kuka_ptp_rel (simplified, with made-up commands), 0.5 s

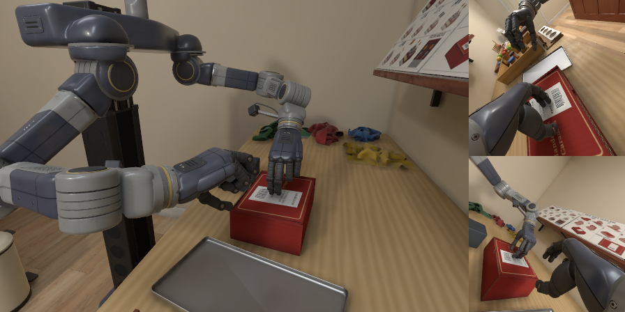R joints -74 -54 97 95 133 -70 -78, 411 -313 163, 43 56 -71, 43 56 71, 47, tips 15 16 124, 24 78 126, 6 78 125, -10 40 66, -22 39 60. L joints 9 80 -89 74 99 -56 -34, 461 -119 88, 1 0 -100, 4 100 0, 42, tips 15 -18 125, 24 -75 125, 6 -75 125, -10 -40 66, -22 -39 60. Torso joints 532. Base. Camera 525 -714 378, -27 90 -34, 96 28 -1

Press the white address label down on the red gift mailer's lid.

R: PTP_REL {A1 0.19, A2 -0.02, A3 -0.04, A4 0.34, A5 -0.04, A6 0.08, A7 0.14}
L: PTP_REL {A1 7.89, A2 6.02, A3 4.76, A4 7.67, A5 3.46, A6 -4.01, A7 4.13}
L: GRIP(81.5)
L: SET_thumb({thumb_x -1.0, thumb_y 15.5, thumb_z -0.3})
L: SET_index({index_x -0.8, index_y -15.6, index_z -0.4})
L: SET_middle({middle_x -0.1, middle_y -16.5, middle_z -0.4})
